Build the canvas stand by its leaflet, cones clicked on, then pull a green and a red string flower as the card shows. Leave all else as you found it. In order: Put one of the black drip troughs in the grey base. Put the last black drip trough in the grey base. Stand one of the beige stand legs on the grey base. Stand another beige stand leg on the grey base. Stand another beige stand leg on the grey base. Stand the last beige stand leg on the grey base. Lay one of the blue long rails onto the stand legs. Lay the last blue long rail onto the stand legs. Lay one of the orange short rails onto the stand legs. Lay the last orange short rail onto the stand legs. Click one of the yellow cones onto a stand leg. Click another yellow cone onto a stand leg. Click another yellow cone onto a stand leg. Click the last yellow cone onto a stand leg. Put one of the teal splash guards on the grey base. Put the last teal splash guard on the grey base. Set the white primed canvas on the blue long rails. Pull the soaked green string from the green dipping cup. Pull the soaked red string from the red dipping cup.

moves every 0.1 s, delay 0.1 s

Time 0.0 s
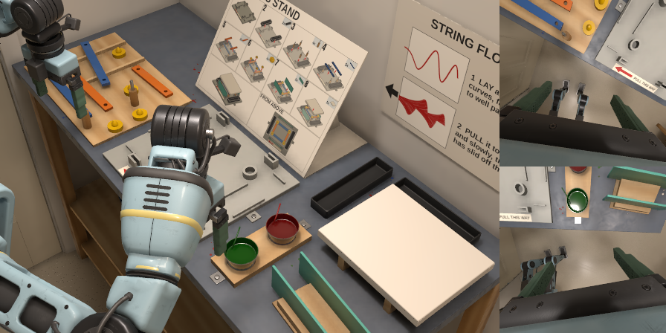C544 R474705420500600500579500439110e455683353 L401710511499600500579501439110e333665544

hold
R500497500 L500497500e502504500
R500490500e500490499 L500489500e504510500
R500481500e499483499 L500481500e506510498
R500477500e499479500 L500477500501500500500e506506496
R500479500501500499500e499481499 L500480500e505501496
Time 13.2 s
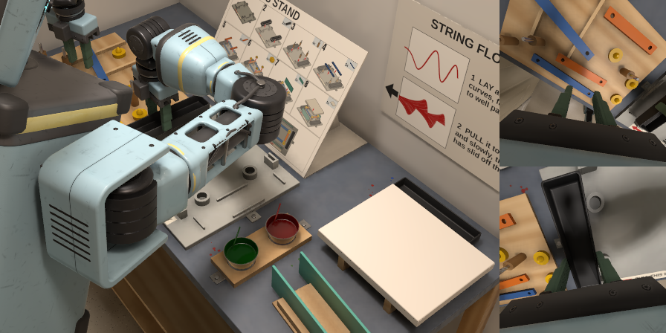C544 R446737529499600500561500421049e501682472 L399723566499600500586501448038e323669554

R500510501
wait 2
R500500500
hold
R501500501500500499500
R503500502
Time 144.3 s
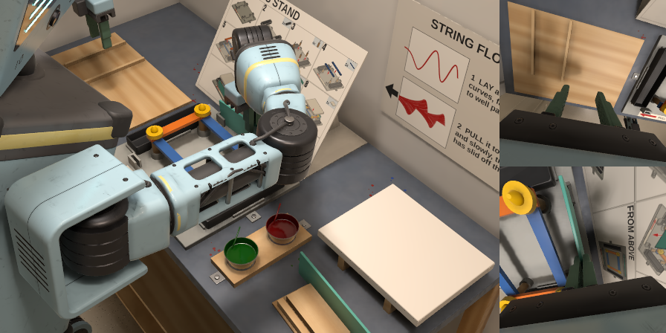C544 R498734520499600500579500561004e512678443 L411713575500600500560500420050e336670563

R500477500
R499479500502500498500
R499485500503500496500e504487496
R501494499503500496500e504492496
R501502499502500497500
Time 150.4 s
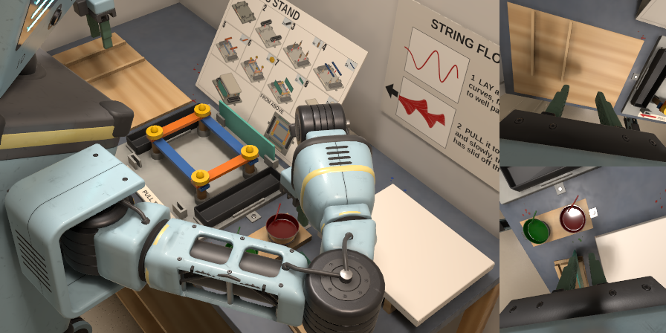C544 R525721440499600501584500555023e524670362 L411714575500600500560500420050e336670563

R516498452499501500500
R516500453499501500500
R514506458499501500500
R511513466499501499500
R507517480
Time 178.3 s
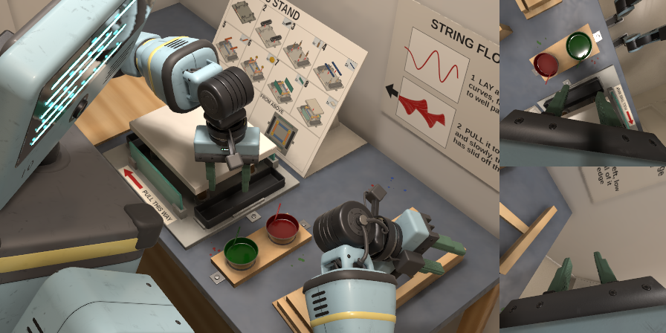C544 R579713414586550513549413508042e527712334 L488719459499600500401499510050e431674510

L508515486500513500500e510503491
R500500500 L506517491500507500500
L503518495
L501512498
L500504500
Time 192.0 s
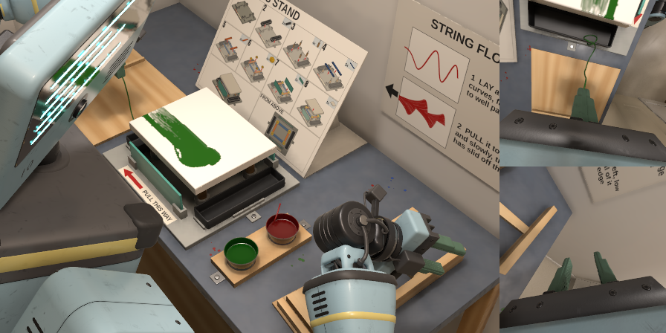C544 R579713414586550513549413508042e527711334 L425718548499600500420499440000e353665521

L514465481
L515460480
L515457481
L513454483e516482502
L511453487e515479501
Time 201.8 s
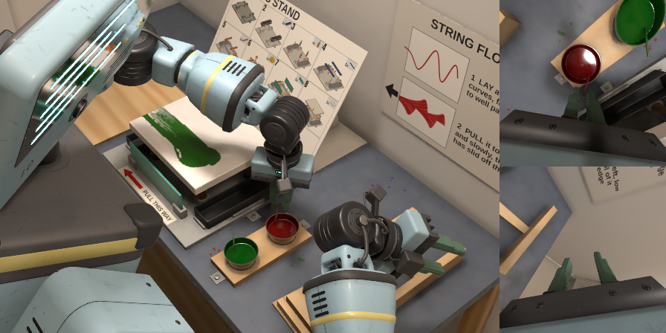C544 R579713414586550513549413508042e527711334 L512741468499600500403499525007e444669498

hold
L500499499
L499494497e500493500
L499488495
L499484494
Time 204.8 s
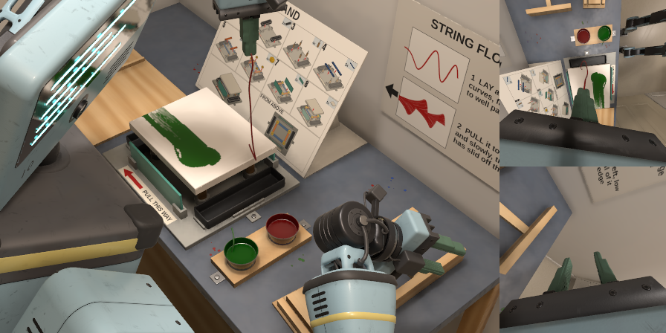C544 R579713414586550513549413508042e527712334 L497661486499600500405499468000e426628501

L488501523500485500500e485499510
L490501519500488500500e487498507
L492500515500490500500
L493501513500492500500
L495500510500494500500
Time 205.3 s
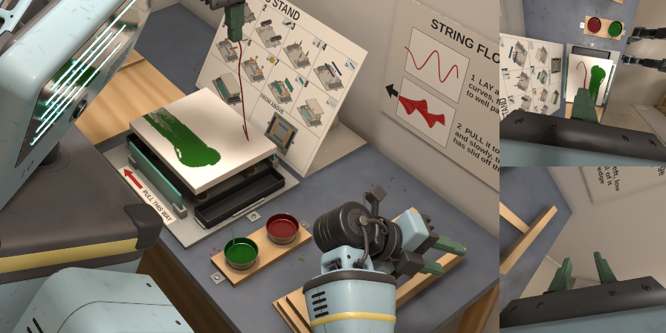C544 R579714414586550513549413508042e527712334 L491661496499600500416499445000e418628507

L496501508500495501500
hold
L499500501500499500500
hold
hold
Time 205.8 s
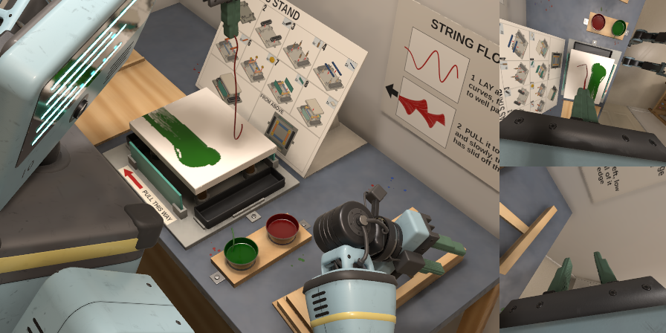C544 R579713414586550513549413508042e527712334 L489662499499600500420499440000e416629508

hold
hold
L500508500
L500517500
L500520502
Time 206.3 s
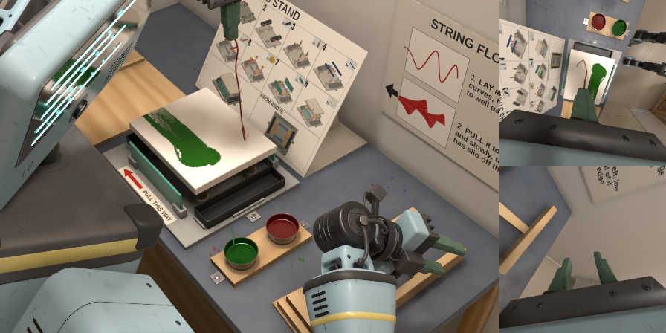C544 R579713414586550513549413508042e527712334 L489665499499600500420499440000e416631509

L501520504
L502523509e497509506
L502525515e497509506
L500526517
L497527517
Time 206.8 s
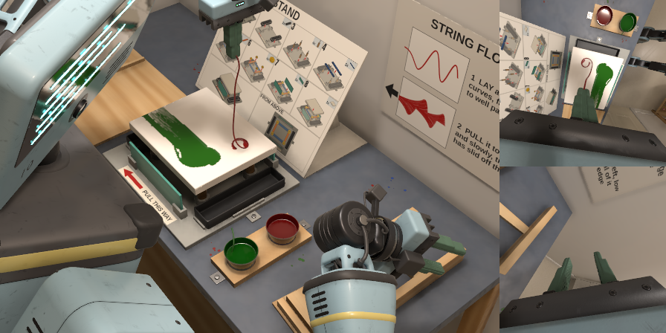C544 R579713414586550513549413508042e527711334 L490678505499600499420499440000e415636513

L493527515
L488527512
L485527508
L484526505e481510510
L483527503e481509509
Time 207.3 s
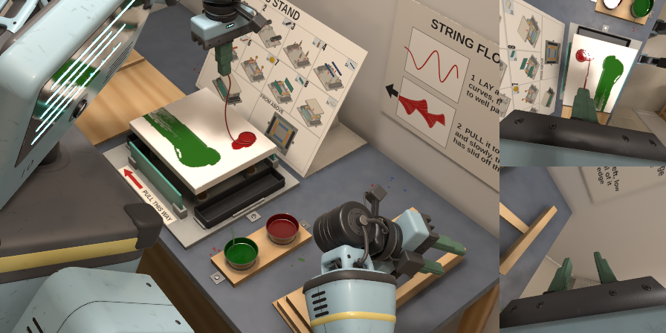C544 R579713414586550513549413508042e527711334 L484692510499600499420499440000e409643518

L482526502e483509508
L482527502
L483527504
L484526507
L486526510
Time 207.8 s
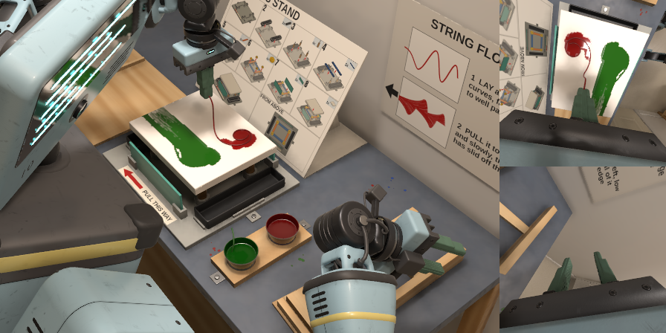C544 R579713414586550513549413508042e527712334 L475707512499600499420499440000e399649522

L490527513
L495526515
L498522517e498507502
L500518517
L501513517501500500500
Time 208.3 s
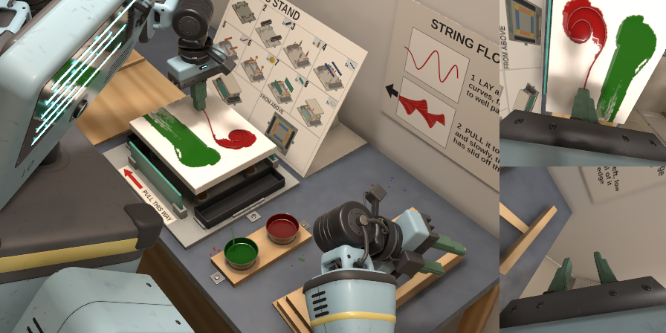C544 R579713414586550513549413508042e527712334 L471720520499600499420499440000e395655524

L501509517
L500505517
L498503516
L495501515
L492500513
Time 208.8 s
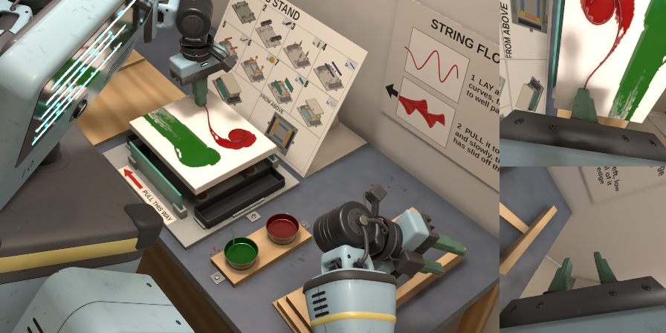C544 R579713414586550513549413508042e527712334 L471724529499600500420499440000e395658525

L489500510
L486500508
L485500506
L486500505
L492501503
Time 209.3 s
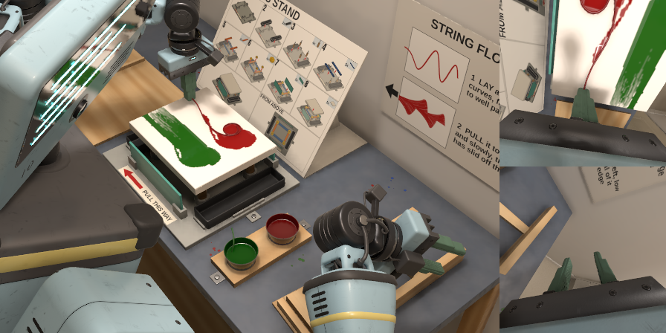C544 R579713414586550513549413508042e527712334 L464724534499600500420499440000e389659526

L497500501
L500500500
hold
L500500501
L497500504e498498500
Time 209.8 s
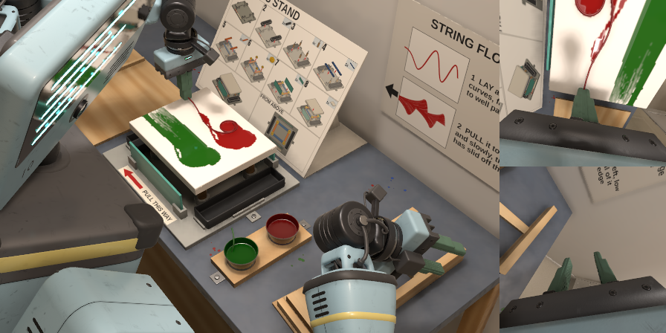C544 R579713414586550513549413508042e527712334 L462724535499600500420499440000e387659526

L493501508e495497500
L492500511
L492501511
L492501510
L492501510
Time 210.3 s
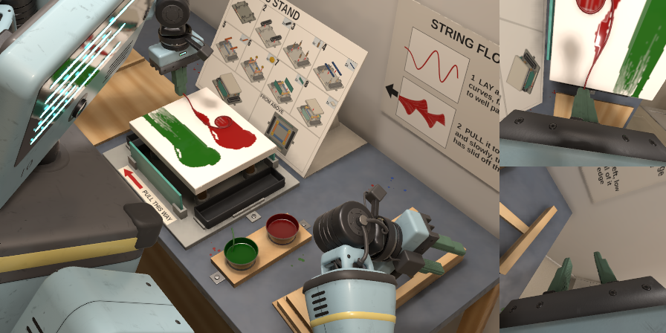C544 R579713414586550513549413508042e527711334 L459725540499600500420499440000e384659526

L492502511
L492503511
L492503510
L492503510
L492502511
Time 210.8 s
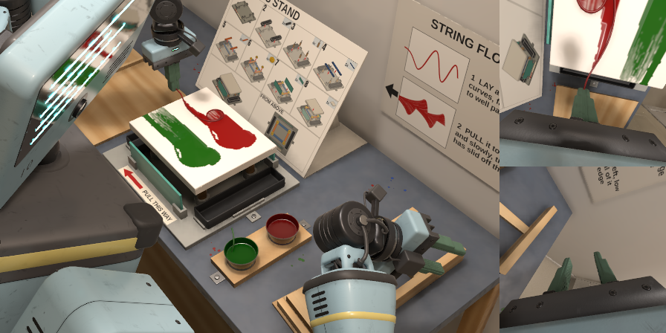C544 R579713414586550513549413508042e527711334 L454726545499600500420499440000e381660526

L492501511
L491500511
L491500511
L492500511
L492500511
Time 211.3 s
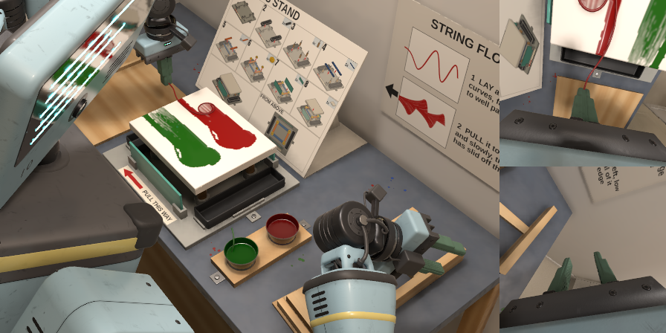C544 R579713414586550513549413508042e527711334 L450726551499600500420499441000e378661526

L492500511
L492500511
L492500512e498497500
L492500512
L492499511
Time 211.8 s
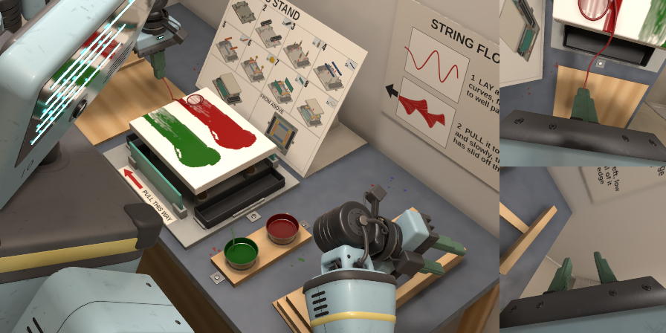C544 R579714414586550513550413508042e527712334 L445726558499600500420499440000e376661526

L491500511
L491500511
L491500511
L492500511
L493500510
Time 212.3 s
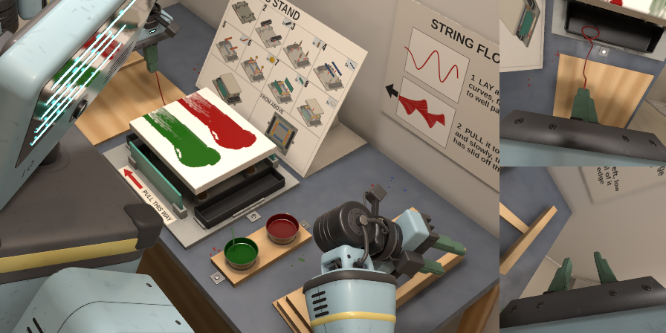C544 R579713414586550513549413508042e527712334 L441726564499600500420499440000e374662526

L496500505
hold
L500500500
hold
hold
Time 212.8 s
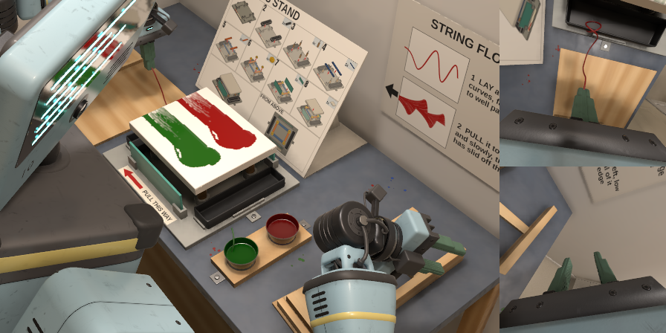C544 R579713414586550513549413508042e527712334 L439726566499600500420499440000e374662526

hold
L503495497
L506489493
L509483489
L510479487
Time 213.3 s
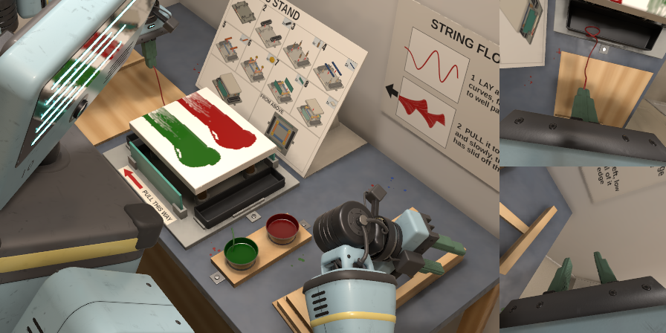C544 R579713414586550513549413508042e527712334 L441723564499600500420499440000e374661526

L511475485
L513471483e505487498
L515465481e507483498
L515460480e509483498
L514456481e509482497
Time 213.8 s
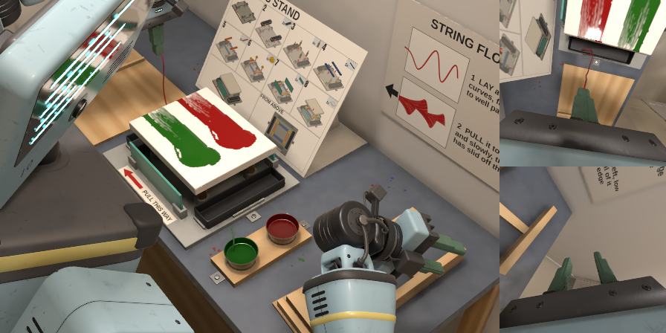C544 R579713414586550513549413508042e527711334 L448706555499600500420499441000e376655525

L513454483
L511453487
L509453489
L508453489
L509454487e514478492
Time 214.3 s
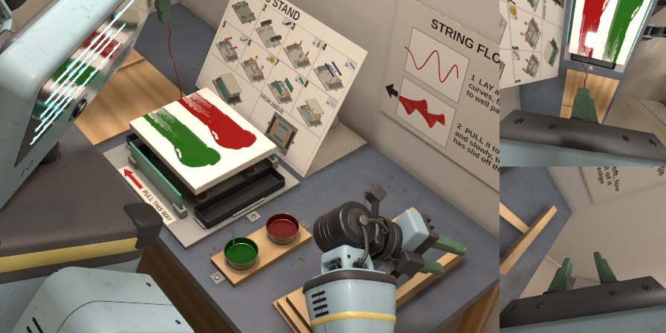C544 R579713414586550513549413508042e527711334 L454681547499600500420499440000e382645523

L512459483500504500500e515478491
L514467479500507500500e516482492
L517473475500508500500
L519477472499508500500
L521484468499509500500
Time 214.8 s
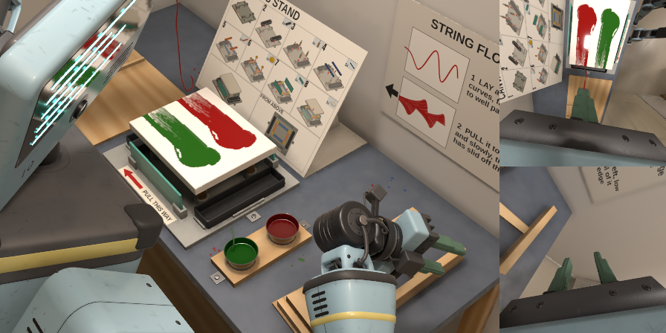C544 R579713414586550513549413508042e527712334 L462661536499600500414499449000e391635519

L524489463500511500500e519488491
L526494459500513500500
L528497458500513500500
L529500457500513500500
L528500458500513500500e525494488
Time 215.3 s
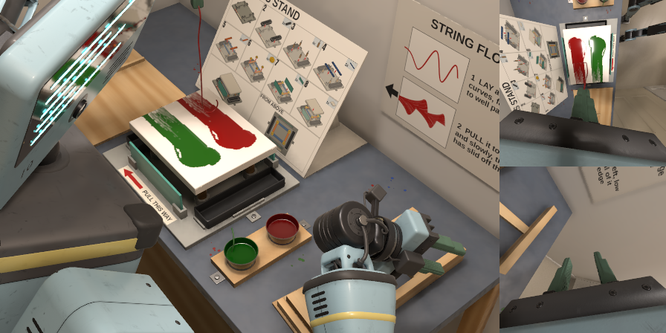C544 R579713414586550513549413508042e527712334 L476657514499600500405499469000e403630514

L527501458499513500500e526493486
L528501457499513500500e528495484
L529501457500512500500e530496481
L528500457500512499500e529496480
L528501456500513499500e530497478
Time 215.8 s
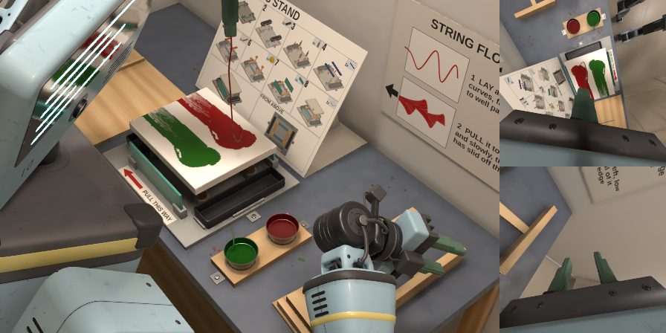C544 R579714414586550513550413508042e527711334 L491657490499600500400499493000e418627506

L527503458500513500500e530499476
L526508461499512500500e528503478
L524514465499511500500e524506481
L519519471500509500500e520507485
L515522476500507499500e514509491
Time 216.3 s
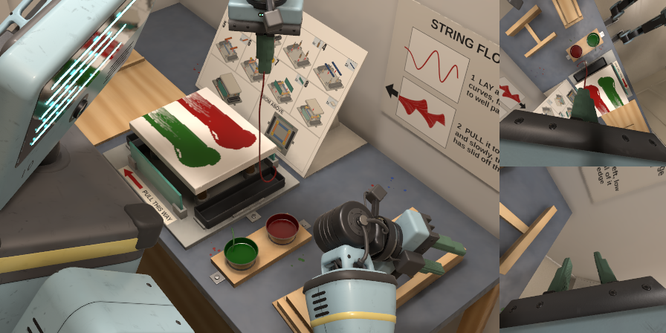C544 R579713414586550513549413508042e527711334 L505662469498600500401499516000e434627493

L512522482500505499500e512509494
L510521485500504500500e510510495
L507520490500503500500e507509498
L504518494500502500500e503508501
L501516497e502508503
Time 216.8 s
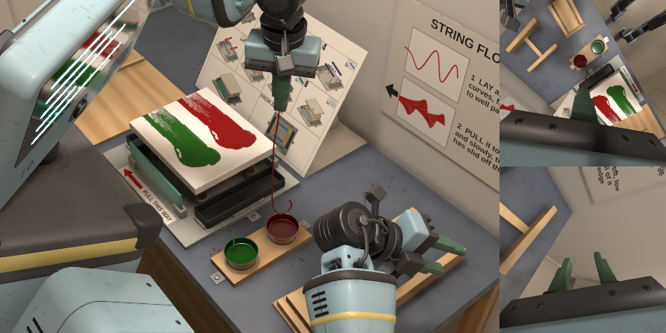C544 R579713414586550513549413508042e527711334 L511673460499600500403499525000e441632490

L500513499e501506503
L500507500e499501502
Le500501501
hold
hold
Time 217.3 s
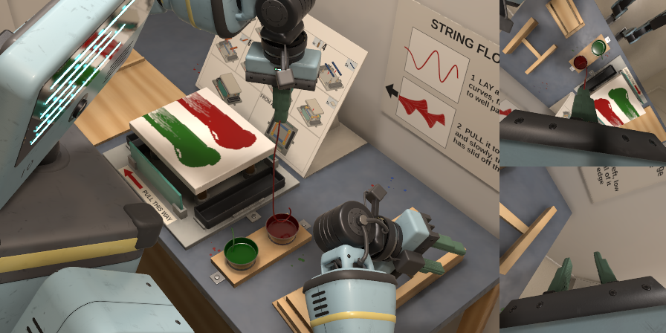C544 R579713414586550513549413508042e527711334 L511678459499600500403499525000e441635491

hold
hold
hold
hold
hold
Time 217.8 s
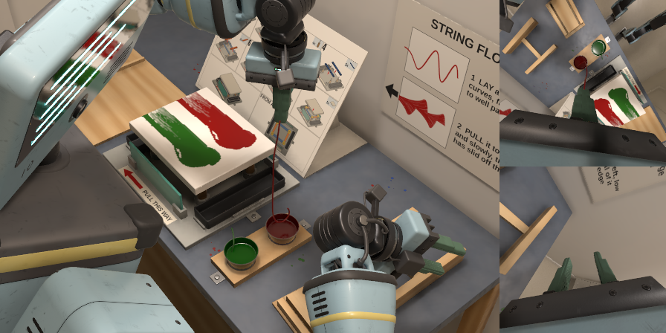C544 R579713414586550513549413508042e527712334 L511678460499600500403499525000e441635491

hold
L500514500
L501528500
L500539501e501515508
L500544501
L500546500
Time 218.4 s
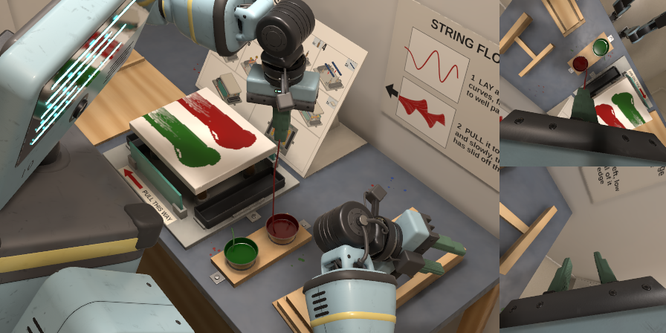C544 R579713414586550513549413508042e527712334 L511694460499600500403499525000e442642494

L500546500
L500547500e503521505
L500546500e503520503
L501544502e502520503
L501542504
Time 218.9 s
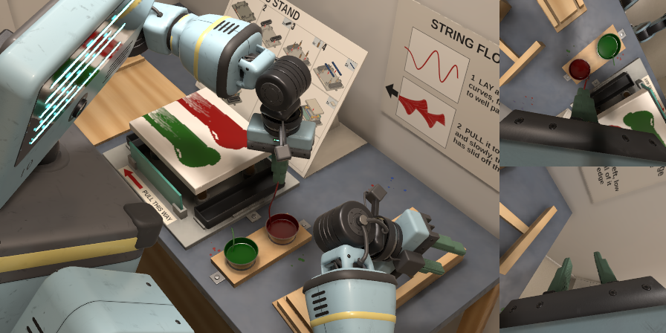C544 R579713414586550513549413508042e527711334 L511717460499600500403499525000e444652496

L501536506
L502529509
L503526512
L502525512
L502522511
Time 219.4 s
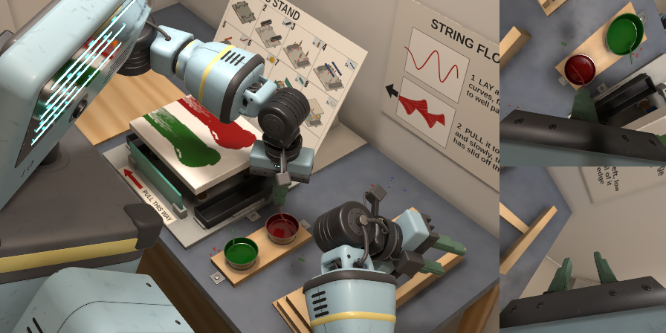C544 R579713414586550513549413508042e527712334 L512736465499600500403499525000e444664498

L502518509e500507500
L501510506
hold
hold
hold
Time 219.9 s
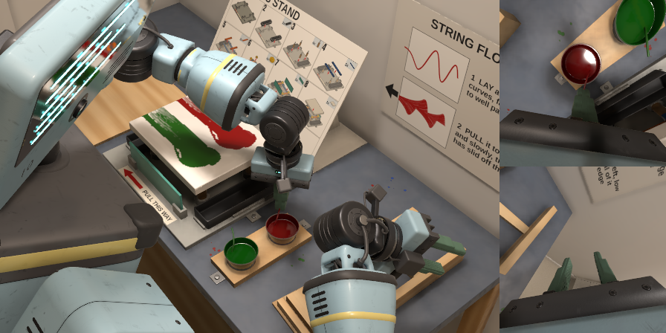C544 R579713414586550513549413508042e527711334 L512741468499600500403499525000e444666498

L500499500500500500516
hold
hold
hold
L500493500
L500480500
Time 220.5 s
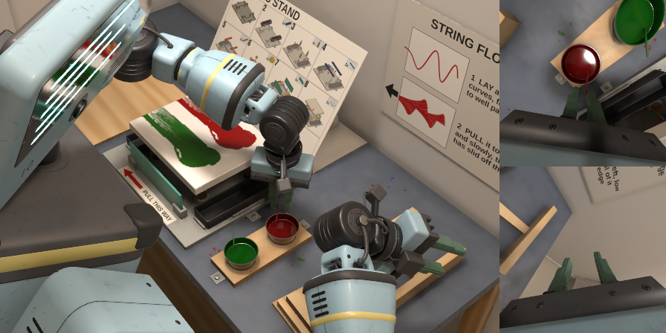C544 R579713414586550513549413508042e527711334 L512741468499600500403499525016e444666498

L499465498500500500540
L495454496500500500540e495475503
L492450495500500500540e493470503
L491451493500500500540e492471502
L491459493500500500529
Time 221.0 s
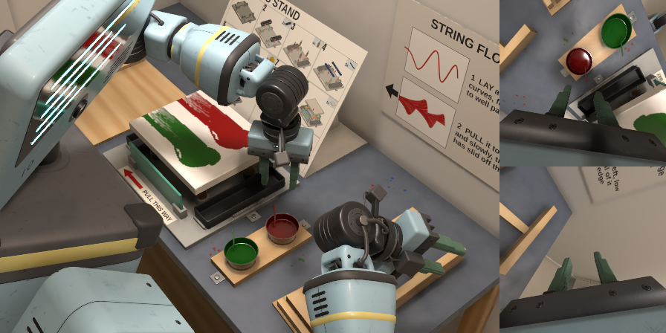C544 R579713414586550513549413508042e527711334 L510719466499600500403499525058e441652499

L493470495
L496483497
L499493498
hold
hold
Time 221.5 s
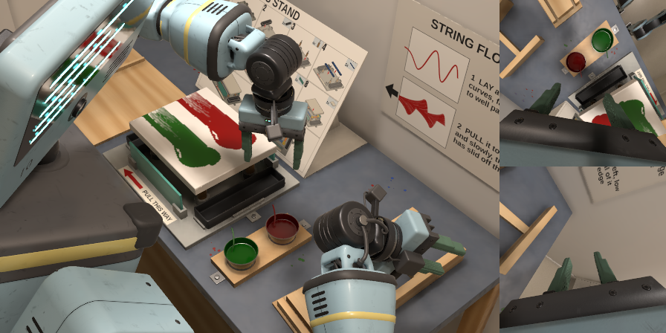C544 R579713414586550513549413508042e527711334 L507707464500600500403500525080e439648500

hold
hold
hold
hold
hold
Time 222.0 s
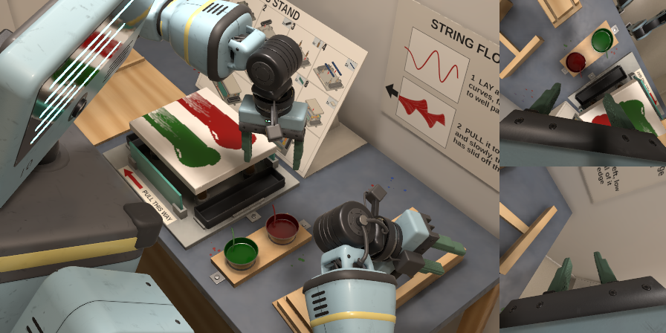C544 R579713414586550513549413508042e527711334 L507707464499600500403499525080e439648500

hold
hold
